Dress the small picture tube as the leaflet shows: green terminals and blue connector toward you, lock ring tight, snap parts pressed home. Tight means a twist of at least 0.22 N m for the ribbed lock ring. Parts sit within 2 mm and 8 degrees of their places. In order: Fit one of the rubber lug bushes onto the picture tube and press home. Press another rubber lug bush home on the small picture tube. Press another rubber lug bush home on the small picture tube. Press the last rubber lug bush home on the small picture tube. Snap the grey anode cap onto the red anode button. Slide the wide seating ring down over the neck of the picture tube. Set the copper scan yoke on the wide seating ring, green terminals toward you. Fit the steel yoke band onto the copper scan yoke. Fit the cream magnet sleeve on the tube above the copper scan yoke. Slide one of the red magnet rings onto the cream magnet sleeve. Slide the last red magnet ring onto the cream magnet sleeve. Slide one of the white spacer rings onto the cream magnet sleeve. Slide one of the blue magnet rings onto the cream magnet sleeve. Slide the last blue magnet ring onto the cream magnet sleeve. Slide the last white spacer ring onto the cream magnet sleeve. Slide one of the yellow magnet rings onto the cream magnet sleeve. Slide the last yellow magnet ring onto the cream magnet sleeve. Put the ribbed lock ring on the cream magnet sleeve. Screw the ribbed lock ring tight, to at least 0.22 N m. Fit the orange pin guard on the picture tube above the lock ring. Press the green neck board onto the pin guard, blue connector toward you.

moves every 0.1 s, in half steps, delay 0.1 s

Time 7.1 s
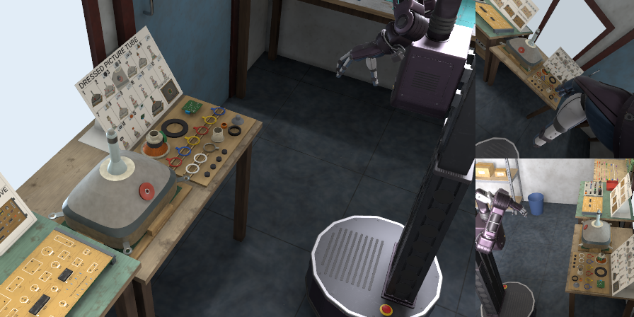C544 R587717554500600500408500539081t513490603i518589604m503590605r489590602l476588586e614648608

hold
R498502499
R492506494497494501500
R482514486494486504500e496502500
R471524476489476504500e493504501
R464532467485466504500e491506500
R463542460482456505500e485510504
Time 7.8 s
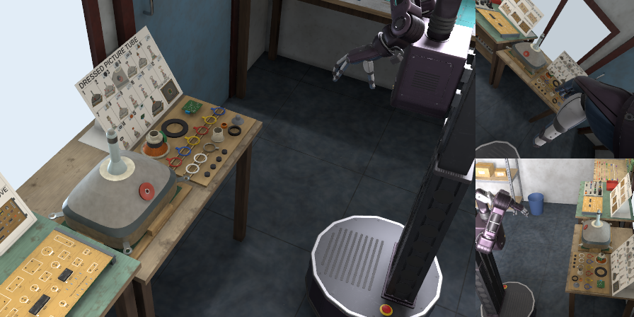C544 R584719552498600497405500531081t513490603i518589604m503590605r489590602l476588586e613648608

R469548458482446505500e482510505
R481552454481434503500e482512507
R497546453482422501500e483510510
R511530450483410503500e489508515
R519506456486400511500e497500521
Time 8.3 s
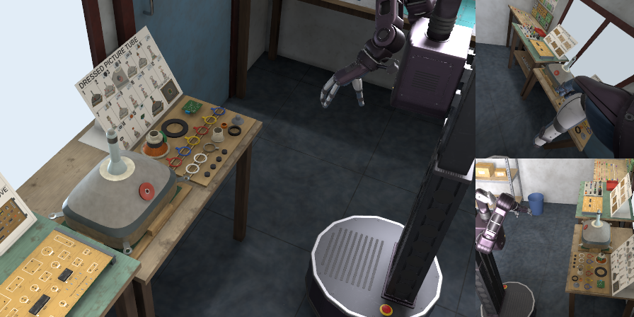C544 R579731540503598481402498478081t513490603i518589604m503590605r489590602l476588586e608651610

R525486467490394522500e506494527
R528482491495396526500e511490529
R528496521507404525500
R522516554517416521500
R517528575524432515500
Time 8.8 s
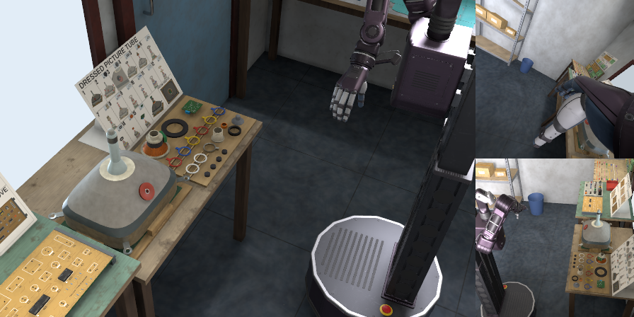C544 R584730536503598480445485418081t513490603i518589604m503590605r489590602l476588586e611649614

R514532583526446510500
R512526571523462503500e523488503
R509518550517476501500e514492502
R504508526511488500500
hold
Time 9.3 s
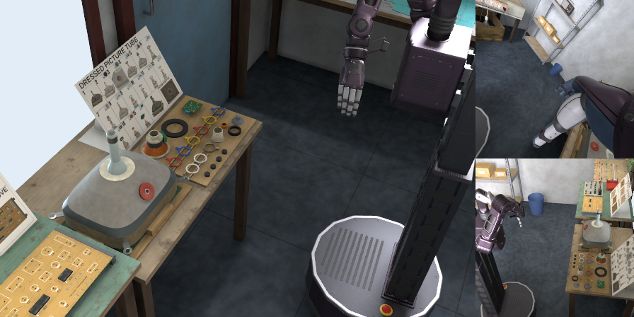C544 R587736553500600498484498401081t513490603i518589604m503590605r489590602l476588586e615647617

hold
R501500498500500500500
hold
hold
Rr500498500
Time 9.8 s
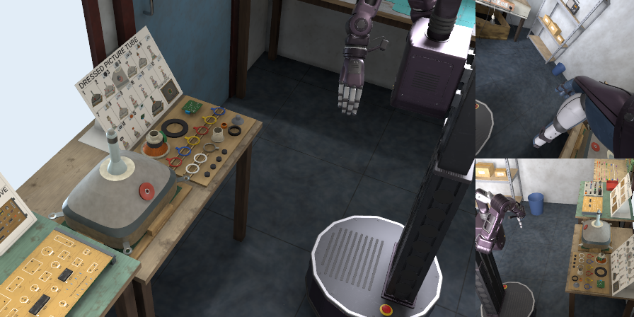C544 R588736554500600500486500401081t513490603i518589604m503590605r489590602l476588586e616646616

Ri501500500m501500500r500479500l501492504
Ri502500500r501453487l503466504
Rm502500500r502449465l506447487
Rr502465454l505455465
Rr501488467l503476463
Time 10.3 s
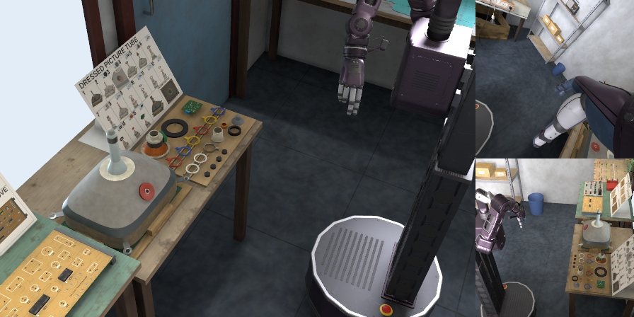C544 R588736554500600500486500401081t513490603i519589604m505590605r491539581l481544585e616646616

Rr501498487l500497476
Rr500500498l500500493
Rr500500498
R498492499r500500497l501500497e497492501
R498478499r500500498l501500498e497478501
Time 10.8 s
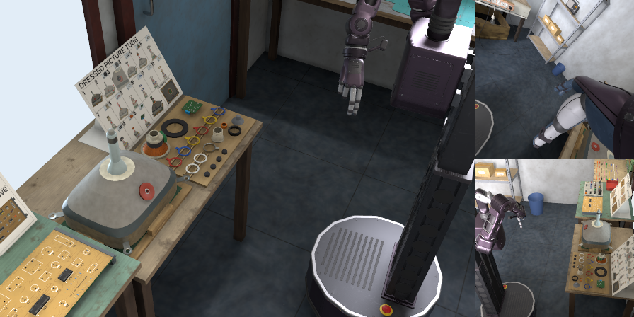C544 R588736554500600500486500401081t513489603i520589604m505590605r492534557l482532553e616646616

R499460497r500500499e500462500
R501448498l500500499e507452499
R501442498e510448498
R500446500e507448499
R500450500e501452498
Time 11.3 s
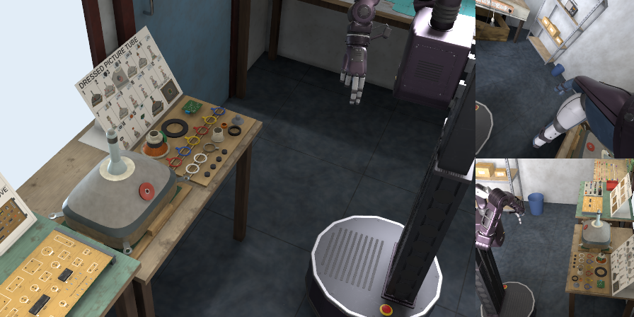C544 R587725554500600500486500401081t513489603i520589604m505590605r492534556l482533550e617638616

R500452500e500452500
R501454498e498454499
R499454497e498454499
R499454497e498454499
R500454500e500454500
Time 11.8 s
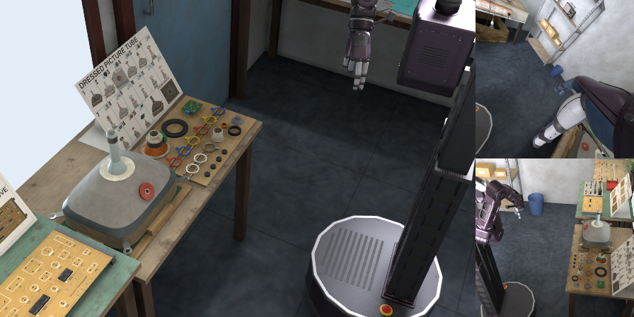C544 R587713554500600500486500401081t513489603i520589604m505590605r492534556l482533550e617624616

R500456500e497456501
R500466500e488460501
R501480498e486474502
hold
hold
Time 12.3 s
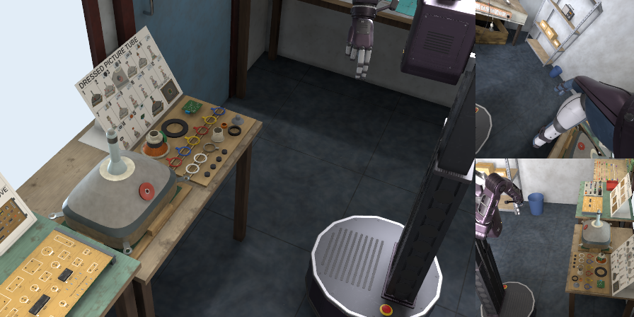C544 R588706554500600500486500401081t513489603i520589604m505590605r492534556l482533550e616616616

hold
hold
hold
B504500504
B512499515
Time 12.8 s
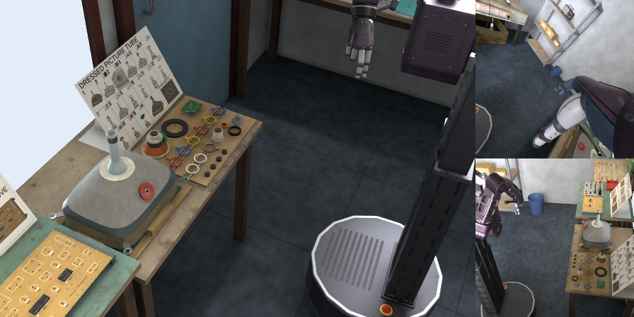C544 R588706554500600500486500401081t513489603i520589604m505590605r492534556l482533550e615616617

R496500500 B524498529
B535497542
B545497553
B553497563
B560497571
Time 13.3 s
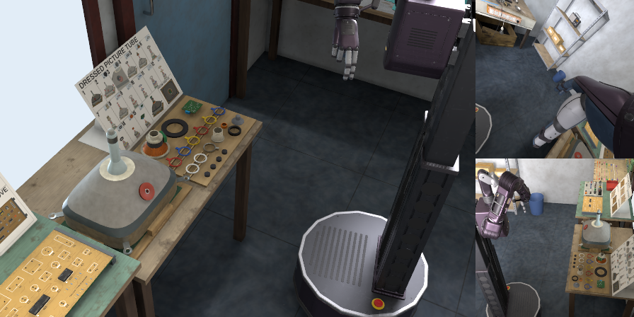C544 R576706552500600500500500400081t513489603i520589604m505590605r492534556l482533550e598616618

B563497576
B566497579
B566497579
B562497574
B558497569
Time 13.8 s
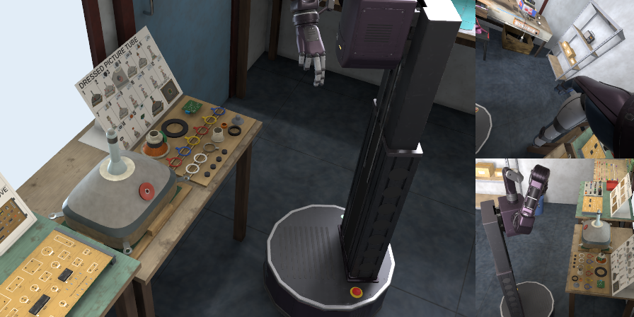C544 R552706544500600500527500404081t513489603i520589604m505590605r492534556l482533550e557616613

B551497561
B544497552
B533498540
B522498527
B511499513
